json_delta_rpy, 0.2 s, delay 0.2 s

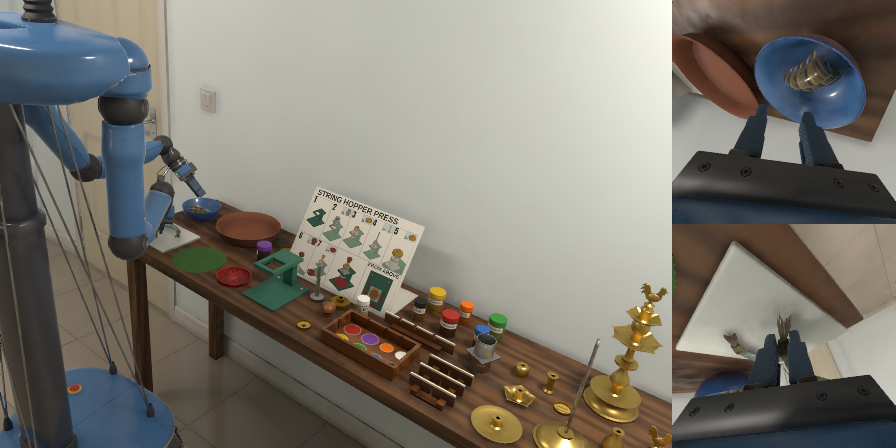R 395 28 55, 30 46 -84, -72 68 12, 15. L 640 53 108, 27 -57 -78, 54 76 -37, 40. Base. Camera -865 -1332 965, 80 42 -43, 50 -86 9

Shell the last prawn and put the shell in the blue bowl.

{"right": {"position": {"x": -1.7, "y": -2.4, "z": -4.1}, "rotation": {"roll": -6.3, "pitch": 4.8, "yaw": -1.7}, "grip": 0.15}, "left": {"position": {"x": -35.1, "y": 14.1, "z": -9.1}, "rotation": {"roll": 5.3, "pitch": 0.1, "yaw": -5.5}, "grip": 0.38}}
